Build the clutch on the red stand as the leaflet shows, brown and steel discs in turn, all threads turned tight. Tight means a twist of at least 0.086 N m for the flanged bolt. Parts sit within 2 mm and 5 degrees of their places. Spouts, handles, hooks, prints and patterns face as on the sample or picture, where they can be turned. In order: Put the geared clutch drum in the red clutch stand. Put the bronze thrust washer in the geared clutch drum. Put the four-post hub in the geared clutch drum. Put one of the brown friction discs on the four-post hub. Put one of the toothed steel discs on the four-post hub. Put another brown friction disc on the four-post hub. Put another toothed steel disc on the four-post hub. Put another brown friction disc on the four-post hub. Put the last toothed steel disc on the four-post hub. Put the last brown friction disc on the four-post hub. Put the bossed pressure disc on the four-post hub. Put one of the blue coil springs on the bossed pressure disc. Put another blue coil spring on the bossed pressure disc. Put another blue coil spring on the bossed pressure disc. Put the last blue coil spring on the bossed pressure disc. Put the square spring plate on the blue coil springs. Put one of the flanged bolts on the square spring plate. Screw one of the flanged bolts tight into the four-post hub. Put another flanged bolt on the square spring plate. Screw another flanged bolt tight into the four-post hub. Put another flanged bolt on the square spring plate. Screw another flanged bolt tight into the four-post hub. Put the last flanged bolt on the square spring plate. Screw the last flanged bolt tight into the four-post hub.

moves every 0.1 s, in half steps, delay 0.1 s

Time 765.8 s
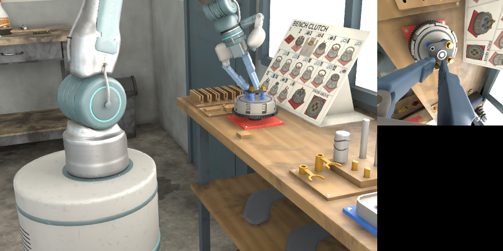C519 R546586592538592493591461484013e461476543

R487492500505502547500
R485498501506502555500
R485500501505482548500
R490498498502440528500
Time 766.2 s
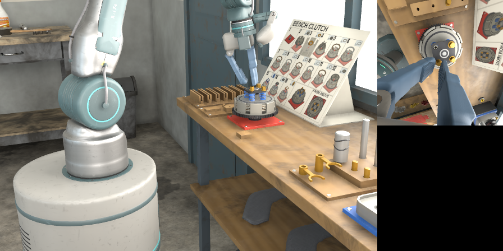C519 R543584592507600497598492483013e470479545

R493496495500402509500
R497496495500386500500
R502498495500384500500
R503498496500384500500
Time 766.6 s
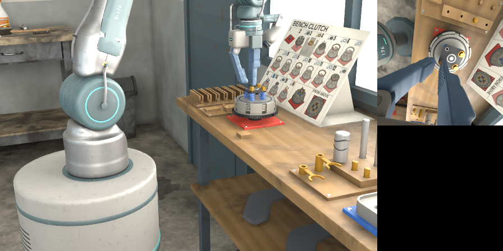C519 R542584592501600499587500549013e470479545

R503498496500382500500
R503498496500382500500
R503498496500384500500
R504498498500384500500
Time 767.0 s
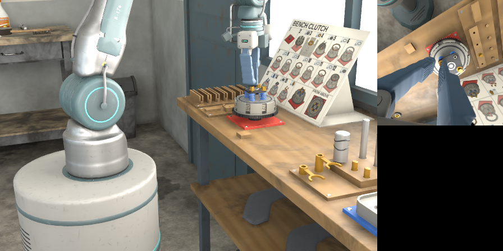C519 R543584591501600500522500597013e471479544

R504498500502384499500
R503498501502382499500
R503498501500382500500
R501498502500384500500
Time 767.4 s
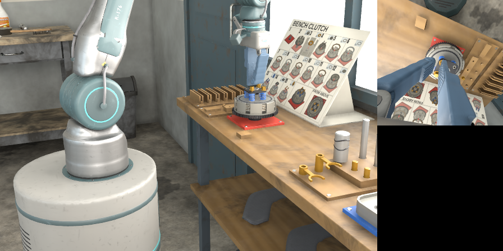C519 R544584591501600502443499582013e471479544

R502498504500384500500
R499496503500384500500
R497498504500384500500
R497498504500384500500
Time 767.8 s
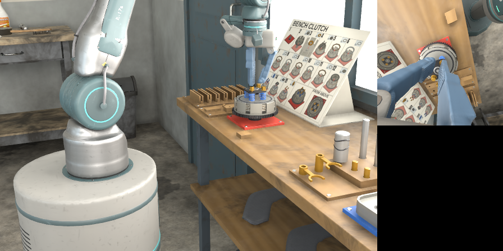C519 R545584592499600502401499513013e472480545

R497498504500384500500
R496498502500384500500
R495500503500384500500
R494506501500384500500
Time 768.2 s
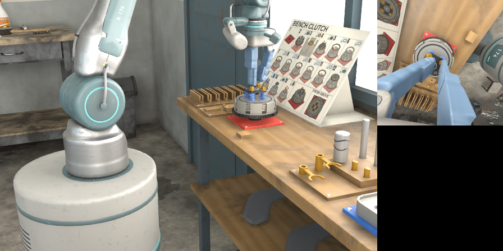C519 R544584593498600501423499436013e473480546

R494510501500400500500
R497508499500442500500
hold
hold
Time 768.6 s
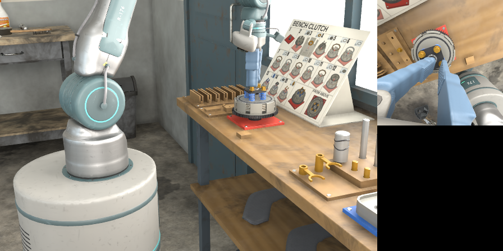C519 R544585593498600500470499405013e473480547

R502506499500550500500
R503508496500596500500
R503508496502620499500
R503508496502624499500
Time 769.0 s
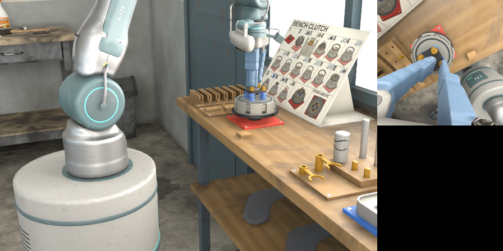C519 R544586593497600500434499425013e474480546

R502506495500624500500
R502506495500624500500
R500506496499624498500
R500506496499624498500
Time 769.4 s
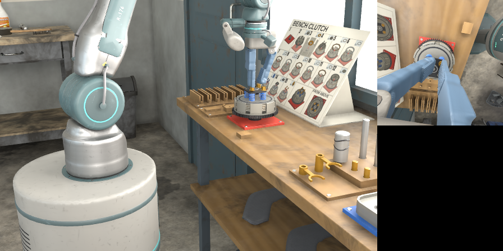C519 R545586592498600502400498502013e473480546

R498508496500624500500
R497508495502624499500
R497506495499624498500
R496506495499622498500
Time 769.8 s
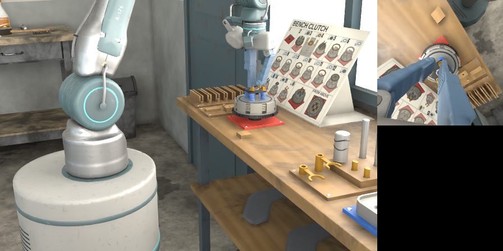C519 R544586591500600502436498577013e472479545

R495506498500622500500
R495506498502624499500
R493506499500624500500
R494506501500624500500
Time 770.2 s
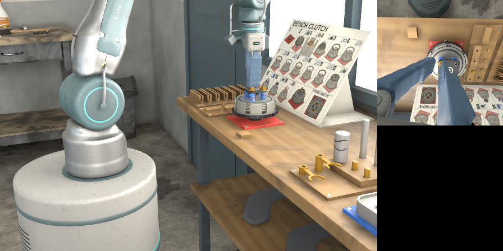C519 R543586591501600501517499599013e471479545

R494506501500624500500
R495506503500624500500
R495506503498624501500
R497506504498624501500
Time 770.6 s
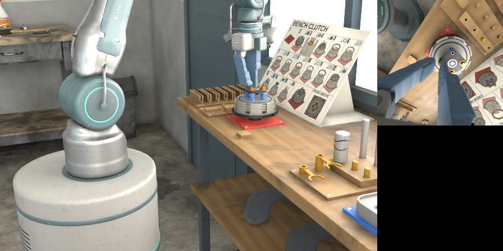C519 R543586592501600500586499551013e471479545

R497506504500624500500
R499508503500624500500
R500506504500624500500
R502506504500616500500
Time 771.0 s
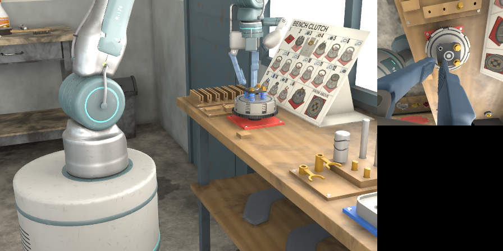C519 R543586592500600498595500468013e472480546

R501506502500576500500
hold
hold
hold
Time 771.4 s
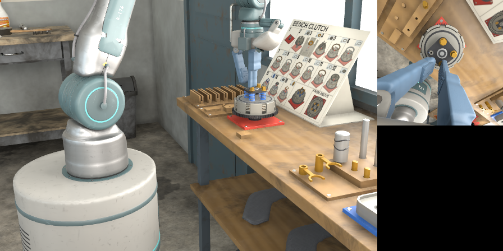C519 R543586593499600498573500431013e473480547

R496498497500454500500
R496490495500406500500
R497488495503382501500
R497490493503380501500
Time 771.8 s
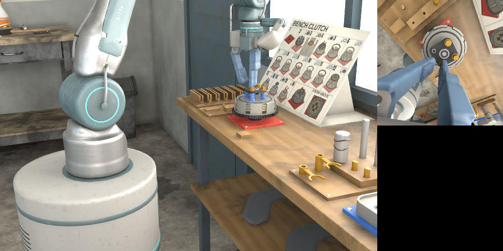C519 R543585593499600498594500467013e471479546

R498496492502380499500
R499498494499378498500
R500498496499378498500
R503496496500380500500
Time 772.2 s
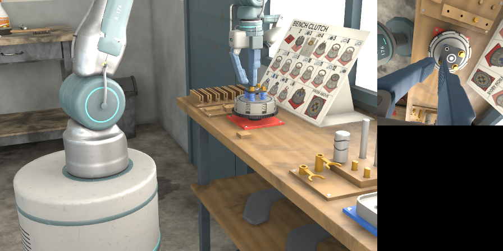C519 R543584592501600499586500550013e470479545

R503496496500380500500
R503498496500380500500
R504500498500378500500
R504498498500378500500
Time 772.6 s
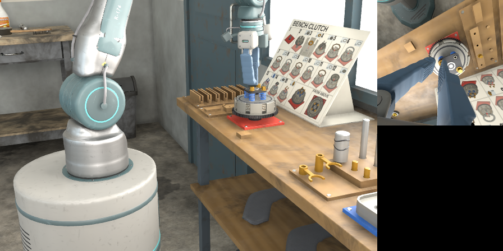C519 R543584591502600500519499598013e470479544

R504498500500380500500
R503498501500380500500
R502498504500380500500
R502498504500380500500
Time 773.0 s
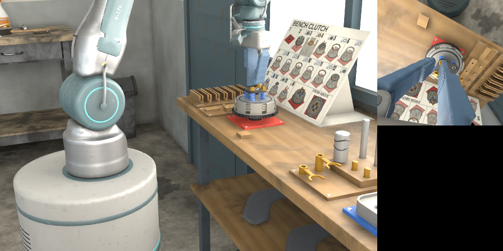C519 R545584591501600502437499578013e471479545

R499498503500380500500
R499498503500378500500
R497498504500378500500
R497498504501380502500
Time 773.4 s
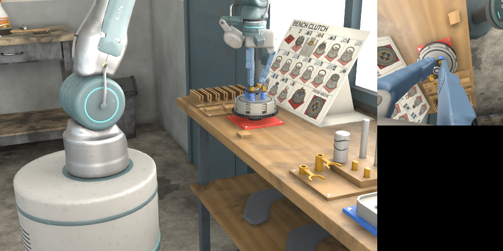C519 R545584592499600502400499503013e472480545

R496498502501380502500
R496500502500380500500
R495504503499380498500
R494510501499396498500
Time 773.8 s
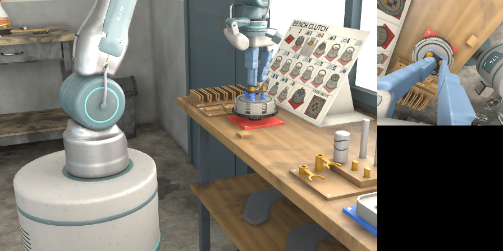C519 R544585593497600501432499427013e473480546

R497510499500474500500
R501506497501562502500
R503508496501612502500
R502506495500622500500
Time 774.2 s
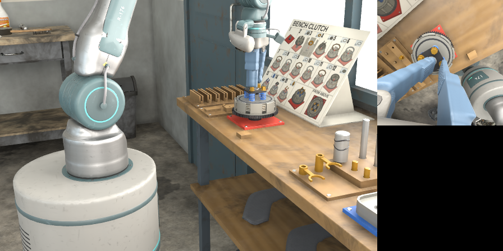C519 R544586593497600501434499425013e474480546

R502506495499624498500
R500506496499624498500
R499506494500624500500
R497506495500624500500
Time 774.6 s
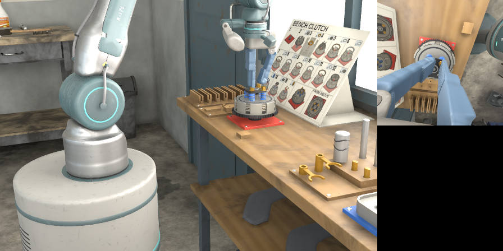C519 R545586592499600502400499502013e473480546

R497506495500624500500
R496506495500622500500
R496506495500622500500
R494506496500624500500
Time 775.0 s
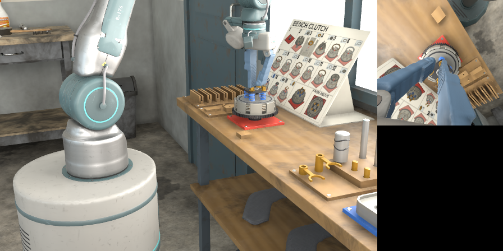C519 R544586591500600502436499577013e472479545

R495506498500624500500
R493506499500624500500
R494506501499624498500
R494506501499624498500
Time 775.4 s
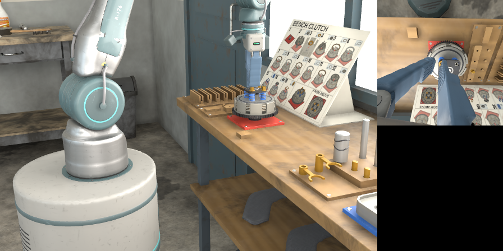C519 R544586591501600501517499599013e471479545

R495506503500624500500
R495506503500624500500
R495506504500624500500
R495506504500624500500
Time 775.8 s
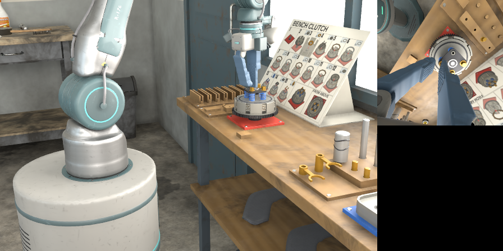C519 R543586592501600499586500551013e471479546

R498506505501624502500
R500506504500624500500
R502506504500624500500
R502506504500616500500
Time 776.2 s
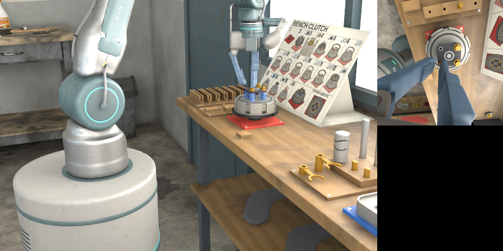C519 R542586593499600498595500468013e472480546

R501506502500576500500
hold
hold
R500506500502502499500
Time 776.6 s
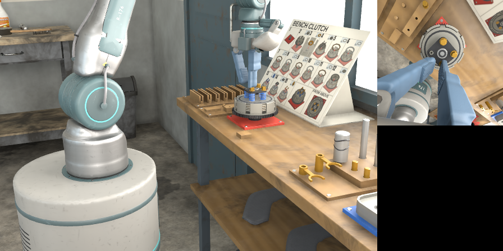C519 R543586593499600498572500431013e473480547

hold
hold
R498498496500454500500
R497490495500406500500
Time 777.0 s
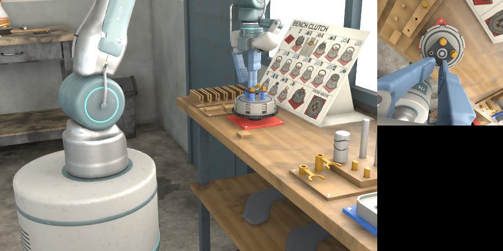C519 R543586593499600499574500432013e472480546

R497488495500382500500
R495490494500378500500
R497496493500378500500
R499498494502380499500
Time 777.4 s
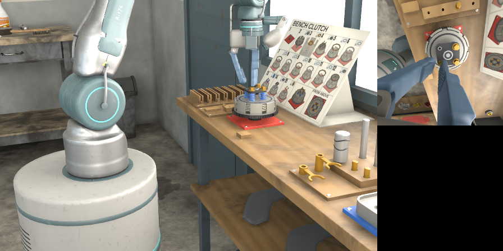C519 R542585592500600498600500509013e471479545

R502496495502380499500
R503496496500378500500
R503498496500378500500
R503500496500380500500
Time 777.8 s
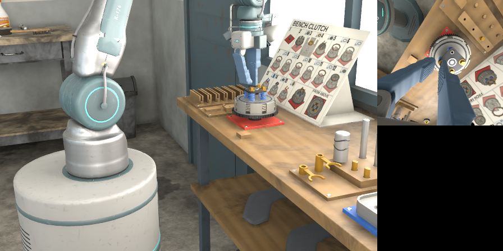C519 R543584591501600500558499582013e470479545

R503498496500380500500
R504498498500380500500
R503498501500380500500
R504498503500378500500
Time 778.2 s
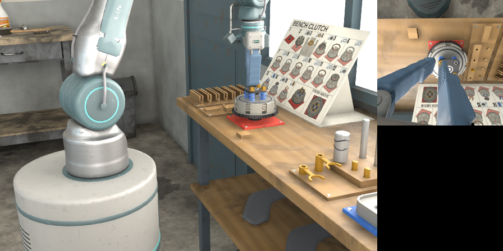C519 R544585591501600501476499597013e471479544

R502498504500378500500
R502498504500380500500
R501498502500380500500
R499498503500380500500
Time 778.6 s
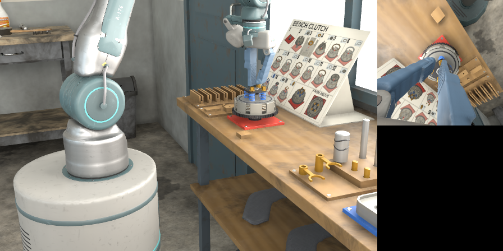C519 R545585592500600502411499545013e472480545

R496498502500380500500
R496498502500380500500
R496498502501378502500
R495500504501378502500
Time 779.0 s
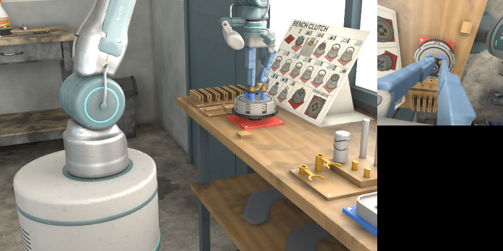C519 R545585593498600501408499462013e473480546

R495504503500380500500
R494510501501396497500
R497510499502474499500
R501506497500562500500
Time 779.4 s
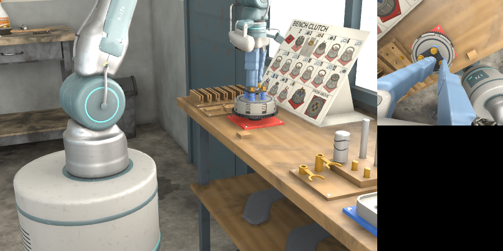C519 R544586593498600500460500408013e473480546

R503506496498612501500
R503506496500622500500
R502506495500624500500
R502506495500624500500
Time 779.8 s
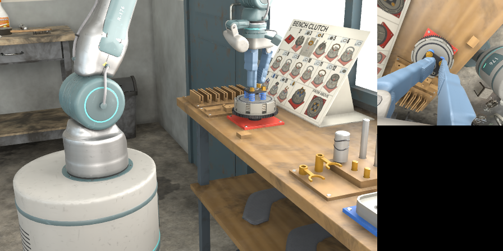C519 R545586593498600501409499459013e474480546

R499506494500624500500
R499506494499624498500
R497506495499624498500
R497506495500624500500
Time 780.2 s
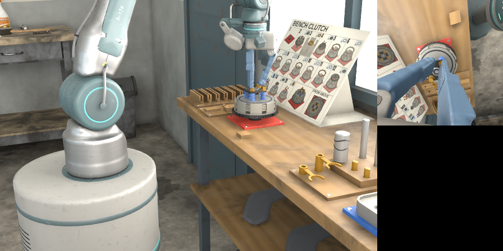C519 R545586592500600501410499543013e473480545

R496506495502624499500
R494506496500624500500
R494506496500624500500
R493506499500624500500
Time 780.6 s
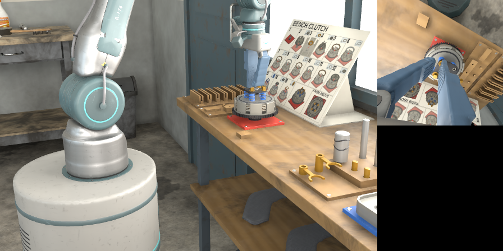C519 R544586591501600501474499597013e472479545

R493506499500622500500
R494506501500622500500
R492506502500624500500
R493506503500624500500
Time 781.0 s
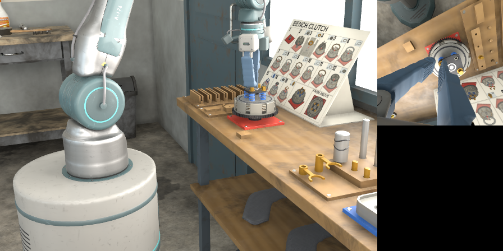C519 R543586591501600500556499583013e471479545

R495506503498624501500
R495506504498624501500
R497506504500624500500
R498506505500624500500
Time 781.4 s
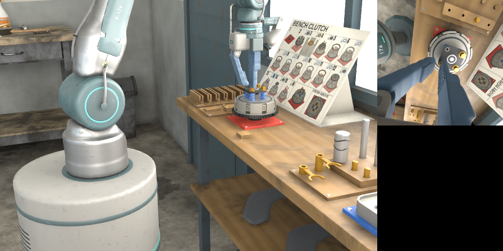C519 R543586592500600498599500511013e472479546

R500506504500624500500
R502506504500616500500
R501506502500576500500
hold
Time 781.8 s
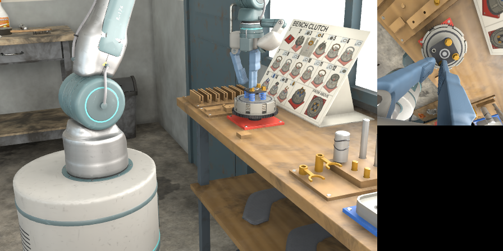C519 R543586593499600498576500435013e473480547

hold
R500506500502502499500
hold
hold
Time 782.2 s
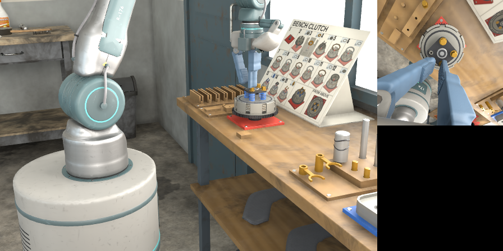C519 R543586593499600499572500431013e472480547

R497496499501454502500
R496490497501406502500
R497488493500382500500
R496492491502380499500
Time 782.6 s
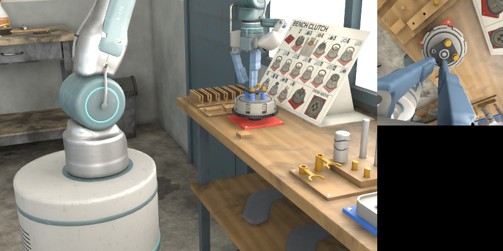C519 R543585593499600499594501466013e472480546

R497496493502378499500
R500498496500378500500
R502496495499378498500
R503496496502380499500
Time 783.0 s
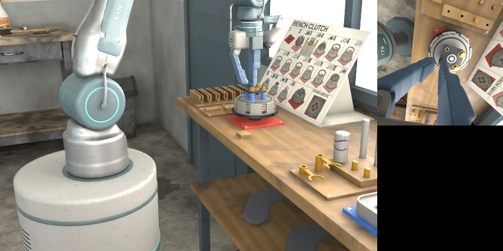C519 R543585592500600499587500550013e471479545

R503496496502380499500
R503498496500380500500
R504500498500380500500
R504500498500380500500
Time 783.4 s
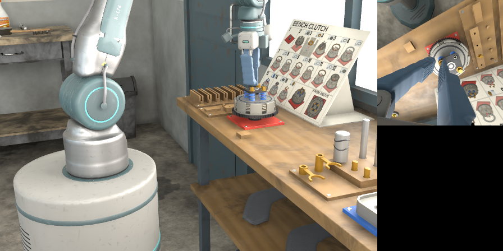C519 R543585591501600501519499598013e471479544

R504498500500378500500
R503498501500378500500
R502498504500380500500
R501498502500380500500
